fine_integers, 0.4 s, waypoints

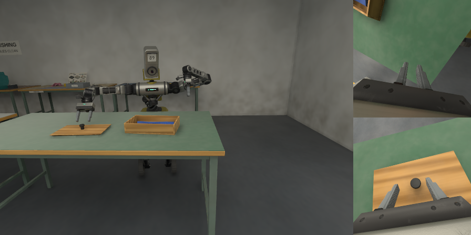R 589 -454 874, 64 -7 -77, -11 -99 0, 70. L 338 302 971, 29 0 -96, -96 0 -29, 22. Base. Camera 1868 73 1230, -96 8 -28, 9 100 -3
58860,-45375,87421,29145,-1624,10622,7003,33773,30192,97112,-20563,20638,-3063,2239,0,0,0

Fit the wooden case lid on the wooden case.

60499,-46450,83588,29117,-1532,10669,7003,33790,30176,97094,-20564,20637,-3060,2239,-20,10,-1
